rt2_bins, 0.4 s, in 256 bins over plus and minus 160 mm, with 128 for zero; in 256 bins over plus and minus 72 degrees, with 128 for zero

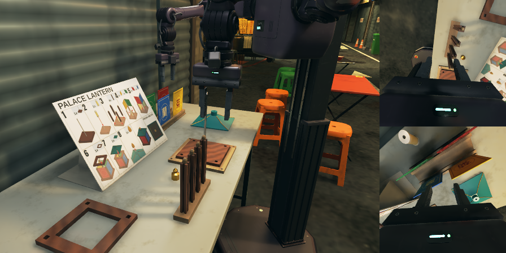R 442 -342 1028, 0 0 -100, -87 -50 0, 50. L 434 339 1079, 0 0 -100, 87 -50 0, 50. Base. Camera 649 930 1295, -23 -90 -37, -97 24 2

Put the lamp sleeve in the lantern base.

0 129 128 111 128 128 128 139 128 128 111 128 128 128 139 128 128 128
